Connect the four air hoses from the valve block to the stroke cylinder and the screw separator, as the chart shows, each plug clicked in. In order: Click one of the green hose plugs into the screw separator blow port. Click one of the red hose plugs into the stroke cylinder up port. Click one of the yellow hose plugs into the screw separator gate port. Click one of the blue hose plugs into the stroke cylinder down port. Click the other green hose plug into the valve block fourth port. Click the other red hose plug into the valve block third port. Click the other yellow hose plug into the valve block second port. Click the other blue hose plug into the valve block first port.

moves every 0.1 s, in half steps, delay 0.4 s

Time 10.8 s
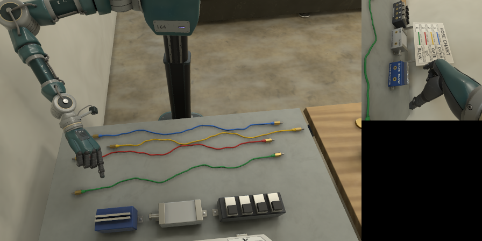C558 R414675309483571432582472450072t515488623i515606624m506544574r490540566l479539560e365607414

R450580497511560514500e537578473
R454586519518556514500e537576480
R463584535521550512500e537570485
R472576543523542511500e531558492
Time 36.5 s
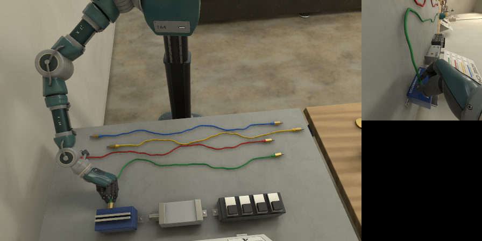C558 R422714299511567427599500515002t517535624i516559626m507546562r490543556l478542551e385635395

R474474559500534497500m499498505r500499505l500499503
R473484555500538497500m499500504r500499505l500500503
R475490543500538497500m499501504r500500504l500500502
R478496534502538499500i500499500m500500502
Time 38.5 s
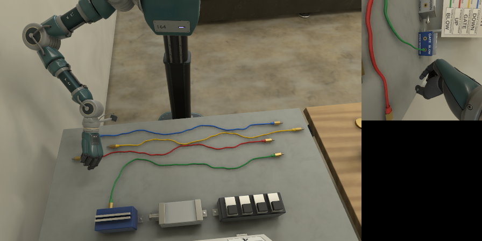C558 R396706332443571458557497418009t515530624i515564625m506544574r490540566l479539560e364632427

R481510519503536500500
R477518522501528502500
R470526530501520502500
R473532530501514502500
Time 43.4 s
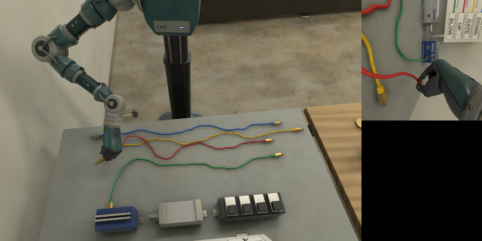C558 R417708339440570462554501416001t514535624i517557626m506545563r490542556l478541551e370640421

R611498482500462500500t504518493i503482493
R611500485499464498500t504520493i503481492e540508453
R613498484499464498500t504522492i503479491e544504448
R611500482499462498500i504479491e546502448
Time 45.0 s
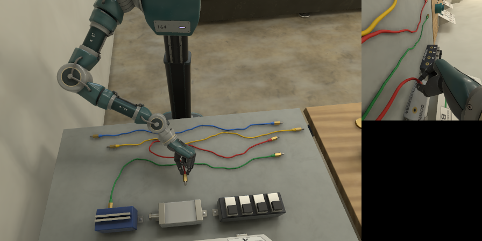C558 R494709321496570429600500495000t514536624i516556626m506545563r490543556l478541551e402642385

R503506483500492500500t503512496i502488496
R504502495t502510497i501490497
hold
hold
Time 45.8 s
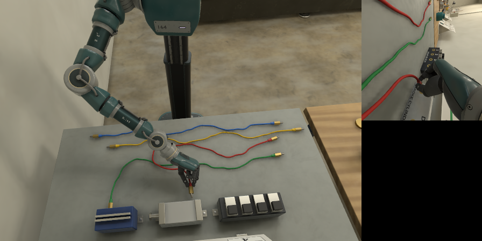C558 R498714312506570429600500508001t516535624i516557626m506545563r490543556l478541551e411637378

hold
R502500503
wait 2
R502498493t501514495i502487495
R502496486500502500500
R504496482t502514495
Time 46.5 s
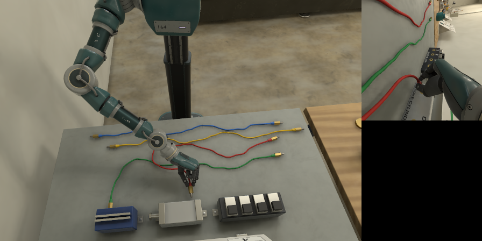C558 R498714312506571429600500508001t516535624i516557626m506545563r490543556l478541551e411637378

R504498485
R504500485
R502498486
R502498486
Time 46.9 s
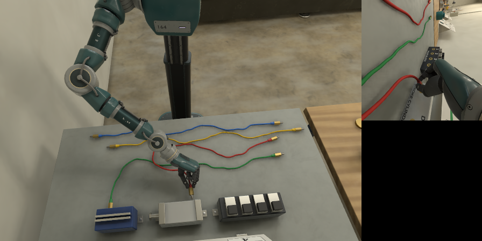C558 R498714310506570429600500508001t516535624i516557626m506545563r490543556l478541551e412637377

R500498487
R499500486t501515495i502486495
R500498483t501518493i503483493
R499498478t501521492i503480492
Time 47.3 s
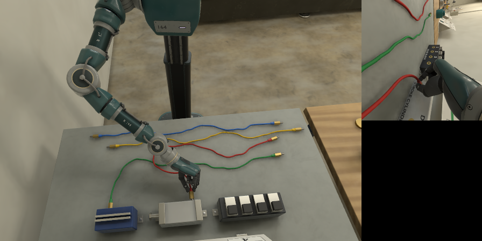C558 R498713307506571429600500508001t516535624i516557626m506545563r490543556l478541551e414635376

R497500480t502524490i504478490
R494498475t502526489i505475489
R493498470t502528487i506473487
R493496468t501527488i505471485
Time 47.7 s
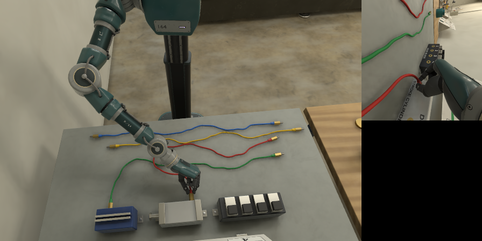C558 R498713305506571430600499508000t517535624i516556626m506545563r490543556l478541551e416634375

R493496463
Ri506472486
hold
R491500472
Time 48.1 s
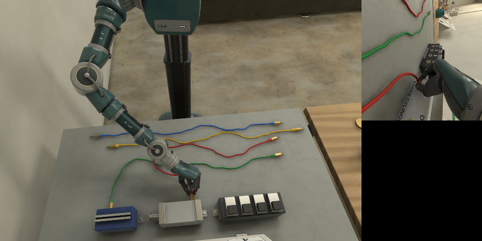C558 R498713303507571430600499509000t518536624i516556626m506545563r490543556l478541551e418633374

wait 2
R493500478
R495500486
R497500492
R497500500
R499500506
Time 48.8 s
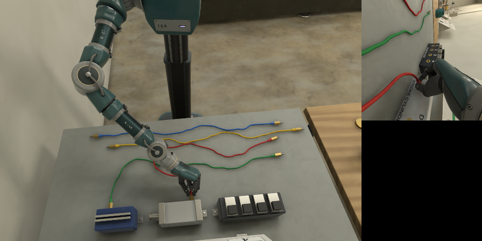C558 R499713303507571430600499509000t518535624i516556625m506545563r490543556l478541551e419632373

R502500509
R502500509
R502500509t501520493i504479491
Rt502522491i505477489
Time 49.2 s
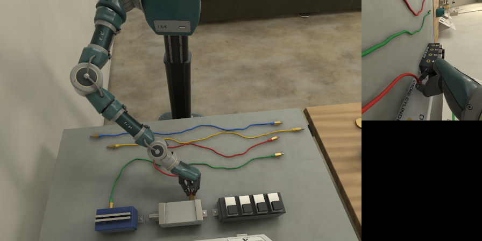C558 R499713303506571430600499508000t517536624i516556625m506545563r490543556l478541551e418633374

Rt502525490i505474488
Rt503527488i506472486
Rt502514495i503485494
R502500506t500499500i500501500
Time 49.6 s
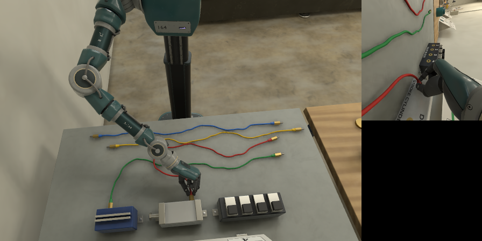C558 R498714303506570429600500508000t516536624i516556626m506545563r490543556l478541551e417634375

R504500505
R502500503t500499500i499501500
R502492506t500499500i499502500
R501478514t500498500i499503500
R493466528500504500500t499494500i499506500m500498503r500499504l500500502
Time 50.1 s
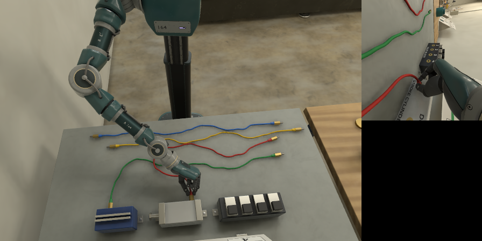C558 R498714304505570429600500507002t516534624i516557626m506545563r490543556l478541551e416634375

R484464539500512500500t499496500m500499503r500499503l500499503
R469470553502520499500m500499507r500498506l501498506
R453476564502530499500m500500505r500499504
R440482564500534500500t500501500l500500503
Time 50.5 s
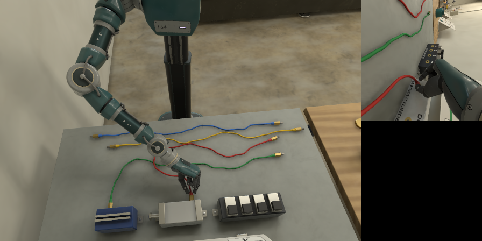C558 R498711305505571429600500507005t516532624i515560626m506545563r490543556l478541551e415633375

R442488556499536498500i500500499m500500502r500500502l500500502e445538553
R446494542499538498500m500500502r500500502l500500502
R449498535500538500500m500500502r500500502
R448502534500538500500m500500502r500500502
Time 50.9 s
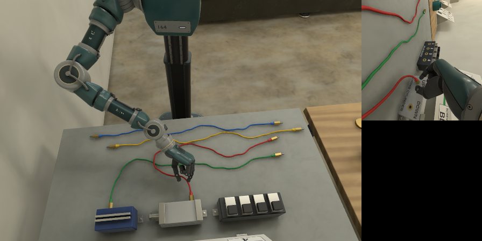C558 R490705317495571430600499491010t515529624i515564626m507544570r490541562l479539557e403636381

R443502534500538500500m500500502
R440504537500540500500m499500502r500499501
R440504537500540500500e479518533
R441504534500538500500m500500501
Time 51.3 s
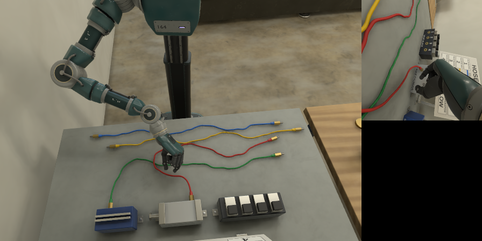C558 R478704325477571433594498466009t515530624i515564625m507543572r490541564l478539559e394643391

R439502532500538500500
R439504535500538500500
R439504535501538502500
R439504532501538502500e489508523
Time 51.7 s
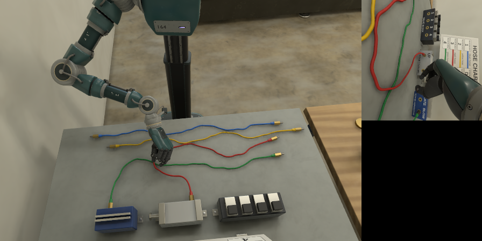C558 R465705333461572442581497442009t515530624i515565625m506543574r490540566l478540559e390648399

R439504532501540502500e490504520
R438504534502540503500
R441504534502538503500
R444504532501538502500
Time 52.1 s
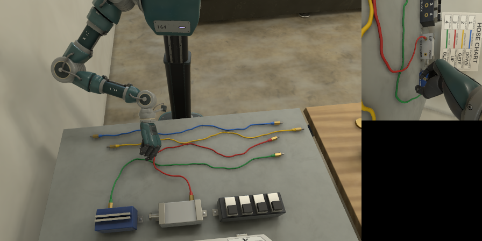C558 R452706340448572455564498423009t515530624i515565625m507543574r490540566l478540559e386651405

R449506528501538502500
R453510524501536502500
R458514524502530503500
R455518526500522503500e487500517
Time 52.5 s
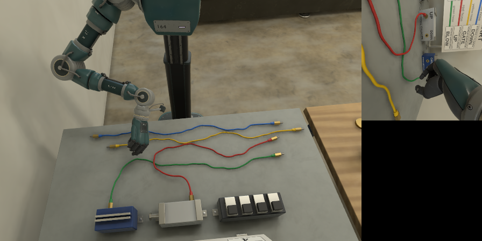C558 R438707347437572471541499409009t515530624i515565625m507543574r490540566l478540559e384653410

R451526531500514503500e476492525
R453530530501510502500
R463528525
R477522517500504500500
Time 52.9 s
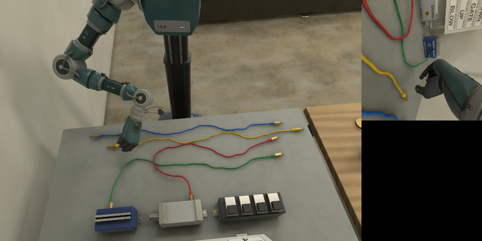C558 R428709352432572487518500402009t515530624i515565625m507543574r490540566l478540559e383655413

R488516511
R496508505500502500500
R500502503
hold
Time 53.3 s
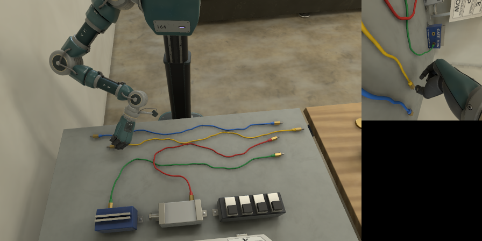C558 R419715358430571491513500401009t515530624i515565625m507543574r490540566l478540559e379654418

hold
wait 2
R503498500
hold
hold
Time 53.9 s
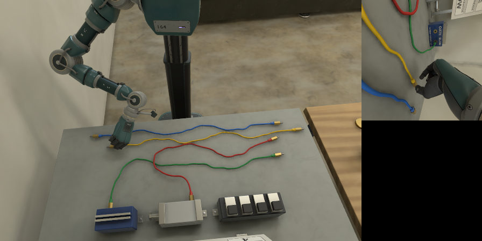C558 R418716359430571492511500401009t515530624i515565625m507543574r490540566l478540559e379654420

R501498502
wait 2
R503512500
R503524500
R502528503
R502524503
R502520503
R503514500
R501508502
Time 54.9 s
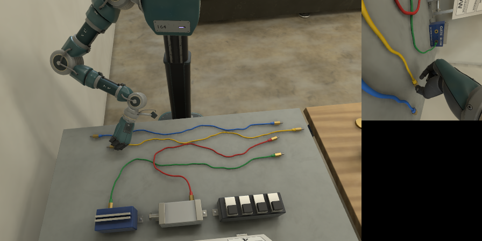C558 R418718358430571492511500401009t515530624i515565625m507543574r490540566l478540559e379655420

Rt501500500
Rt501503500i500499500
Rt501505500i500497500
hold
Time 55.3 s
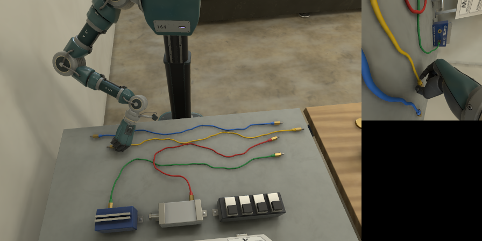C558 R418722358430571492511500401009t514530624i515564625m507543574r490540566l478540559e381656420

Rt501506500i500496501
Rt501505500
Rt501505500i501495500
Rt501505500i501492500
